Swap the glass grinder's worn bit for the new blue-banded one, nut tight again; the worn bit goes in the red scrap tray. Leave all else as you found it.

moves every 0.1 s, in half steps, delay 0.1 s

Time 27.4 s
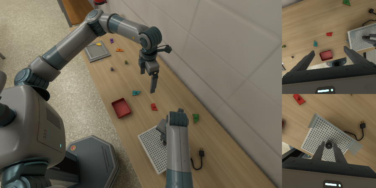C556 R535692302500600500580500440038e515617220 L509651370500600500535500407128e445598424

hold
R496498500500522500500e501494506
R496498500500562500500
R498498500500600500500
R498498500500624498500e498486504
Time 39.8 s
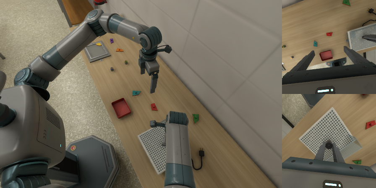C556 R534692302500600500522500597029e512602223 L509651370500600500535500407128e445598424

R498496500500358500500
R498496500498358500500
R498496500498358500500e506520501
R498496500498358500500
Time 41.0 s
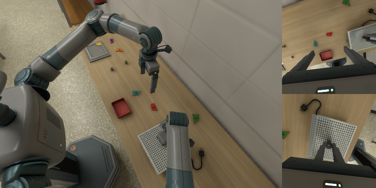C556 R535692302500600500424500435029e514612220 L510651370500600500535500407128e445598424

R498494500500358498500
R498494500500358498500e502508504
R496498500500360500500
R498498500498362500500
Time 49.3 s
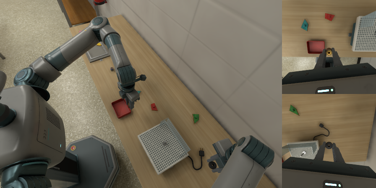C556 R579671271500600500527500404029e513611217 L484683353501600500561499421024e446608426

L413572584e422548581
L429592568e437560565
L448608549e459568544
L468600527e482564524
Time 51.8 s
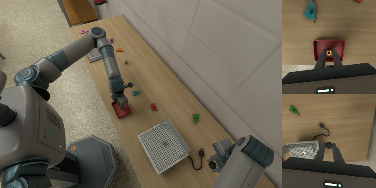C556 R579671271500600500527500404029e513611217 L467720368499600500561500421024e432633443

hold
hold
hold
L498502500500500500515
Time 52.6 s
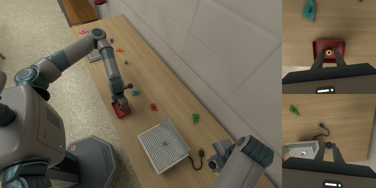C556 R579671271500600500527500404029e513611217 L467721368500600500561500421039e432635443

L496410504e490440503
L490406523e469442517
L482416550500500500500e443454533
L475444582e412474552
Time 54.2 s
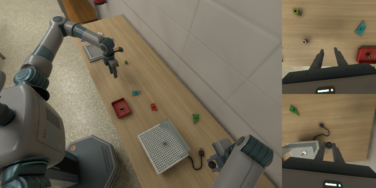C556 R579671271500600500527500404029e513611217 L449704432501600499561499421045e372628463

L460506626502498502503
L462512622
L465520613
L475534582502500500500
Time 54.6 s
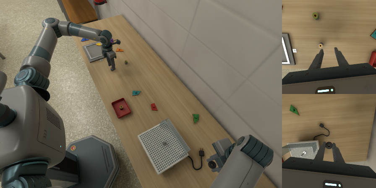C556 R579671271500600500527500404029e513611217 L443706453500600499562499421048e359630463

L486542547
L493532517
hold
hold
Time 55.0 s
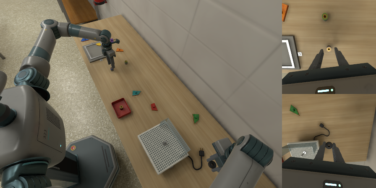C556 R579671272500600500527500404029e513611217 L440712462500600499562500421048e356632462

hold
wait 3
L500498496
hold
hold
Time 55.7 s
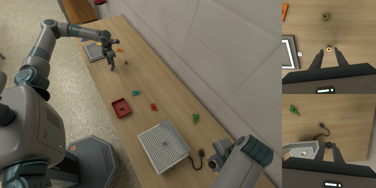C556 R579671271500600500527500404029e513611217 L440712461500600500562500421048e356632462

L500496498
hold
hold
L498520498
L496542498
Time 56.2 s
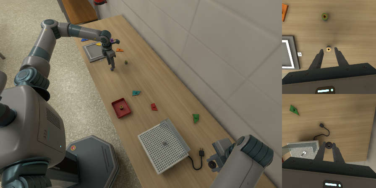C556 R579671271500600500527500404029e513611217 L441712461500600500562500421048e356632462

L494558499
L496556498
L496538498
hold
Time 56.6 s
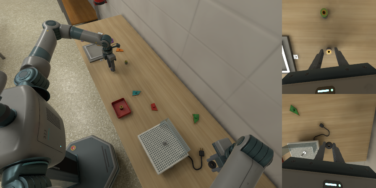C556 R579671272500600500527500404029e513611217 L440722461500600500562500421048e357634462

hold
L500498498500500500460
L500498498500500500460
L500498498500500500467
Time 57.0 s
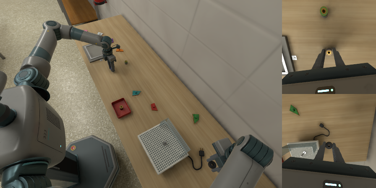C556 R579671271500600500527500404029e513611217 L440723461500600500562500421024e357635462

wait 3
L500472498
L500444498
L502406496
L503382488e498470498
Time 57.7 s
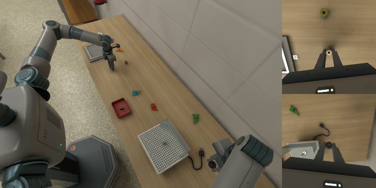C556 R579671272500600500527500404029e513611217 L440720461500600500562500421024e356634462

L517376464
L533386439
L549414412
L561438394
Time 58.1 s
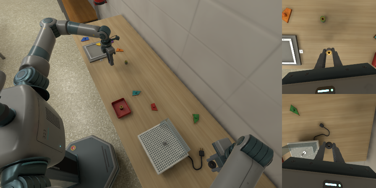C556 R579671271500600500527500404029e513611217 L443700457500600500562500421024e357629462

L566460382
L568470378
L568474376e612468491
L568476378
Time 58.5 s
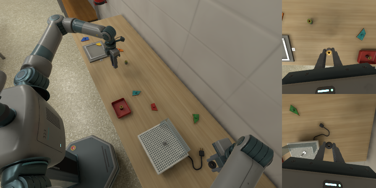C556 R579671271500600500527500404029e513611217 L454692438500600500562501421024e372625463

L568476378
L570476378
L570474376e624468466
L570476376e625468457
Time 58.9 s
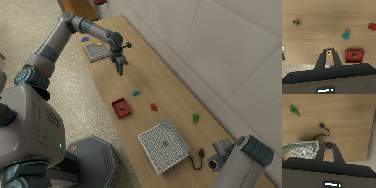C556 R579671271500600500527500404029e513611217 L466688418500600500562501421024e392619460

L570474376e624466449
L568476378e624472441
L568474378e619474436
L568476378e618480428
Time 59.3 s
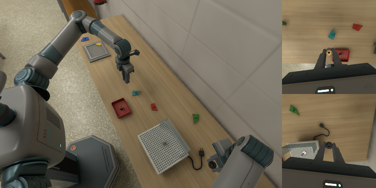C556 R579671271500600500527500404029e513611217 L478684397499600500562501421024e413614452

L568476378e612476422
L568476378
L570474378
L568476378
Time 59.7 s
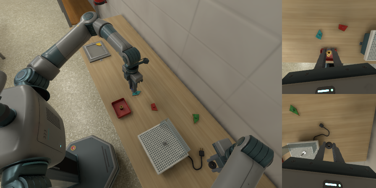C556 R579671271500600500527500404029e513611217 L490681377499600500562501421024e433609439

L568476378
L568478380e587486394
L568478380e581486389
L568480380e575490385
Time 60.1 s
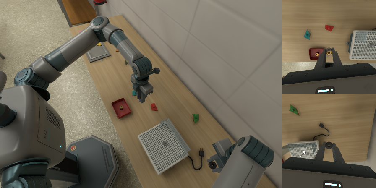C556 R579671271500600500527500404029e513611216 L503677356499600500562501421024e450606422

L568484378e570498382
L570486378e566502376
L568490378e559504371
L568492380
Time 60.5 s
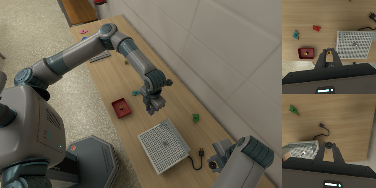C556 R579671271500600500527500404029e513610216 L515674335499600500562501421024e462605401

L568494380
L567498384
L560518397
L549540416
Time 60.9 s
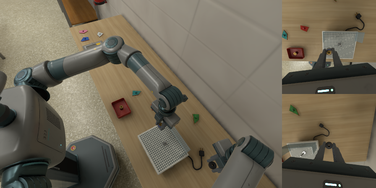C556 R579671271500600500527500404029e513610217 L529674312499600500562501421024e472607372

L532556447
L516558475
L503540494
L498520502
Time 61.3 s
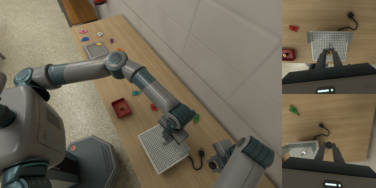C556 R579671271500600500527500404029e513610217 L534681302499600500562501421024e474612363

hold
hold
hold
hold
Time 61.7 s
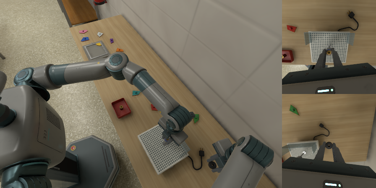C556 R579671271500600500527500404029e513610217 L534684302500600500562500421024e475614364

hold
hold
L494498504
hold
hold
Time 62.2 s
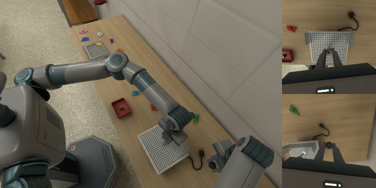C556 R579671271500600500527500404029e513610217 L534684302500600500562500421024e475614364

hold
L498508500
L498520500
L498532500
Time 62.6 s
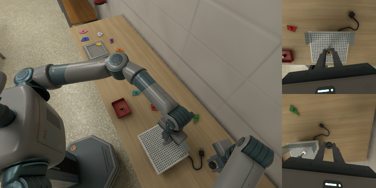C556 R579671271500600500527500404029e513610217 L534685303500600500562500421024e475614364

L498538500
L498544500
L496550500
L496546500
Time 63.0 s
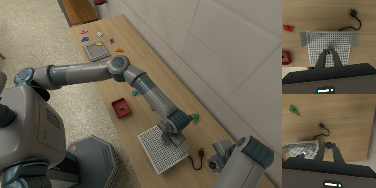C556 R579671271500600500527500404029e513610217 L535692302500600500562500421024e475618364

L496536502
L496520502
hold
hold
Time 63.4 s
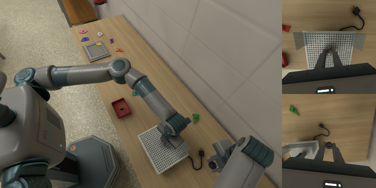C556 R579671271500600500527500404029e513610217 L535699302500600500562500421024e476622364

hold
L496498502500500500518
L496494502
L498476502
L498452500
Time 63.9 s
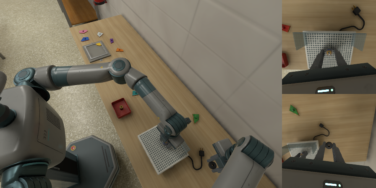C556 R579671271500600500527500404029e513610217 L534699302500600500562500421042e476622364

L498424500
R494496502 L496406502
R479498514500492500500 L493394511
R458498528500484498500 L488396523
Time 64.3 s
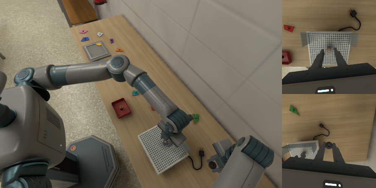C556 R579671271500600500527500404029e513610217 L535688302500600500562500421042e475616364

R430498548500472498500 L476412552
R409498564500464500500e498494494 L467432581e479456580
R396500575500458502500e498492502 L457458606e473468607
R390500579500456502500e501492508 L454474620e468478617
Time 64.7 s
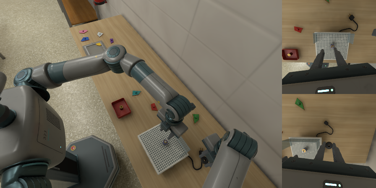C556 R570672277501600500540499408029e512610214 L532673309500600500562500421042e472607371

R388500578500456502500e503496514 L450486625
R388500578500456502500e506496522 L450488625
R390506575500456502500e508500529 L450490623
R396514573500456502500e509500533 L450490623
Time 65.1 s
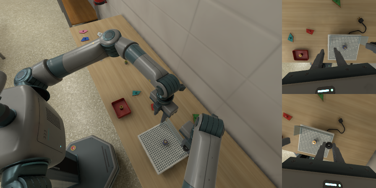C556 R549672292501600500565499424029e512608216 L523669332501600500562499421042e463603397

R413536560500464502500 L450490625
R435556544500474502500 L450490625
R462566525500486502500 L452490622
R481560512 L454490616
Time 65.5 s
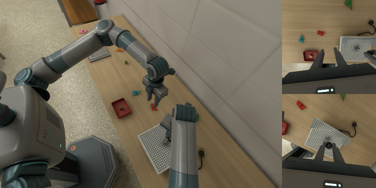C556 R536677301501600499578499437029e513609219 L516668351501600500562499421042e456603411

R494538504 L460492598
R496518500 L468492575e456500552
L482496544
hold
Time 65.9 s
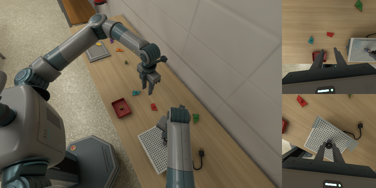C556 R534685303500600499580500439029e515614220 L509667368500600499562499421042e446604425

hold
L498498500
hold
L496498500
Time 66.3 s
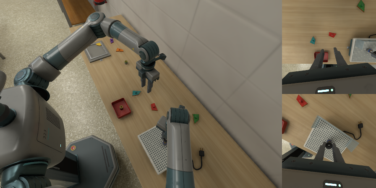C556 R534686303500600500579500439029e515614220 L509667371500600500562500421042e444603427

hold
hold
R500498498 L498500498
hold
hold
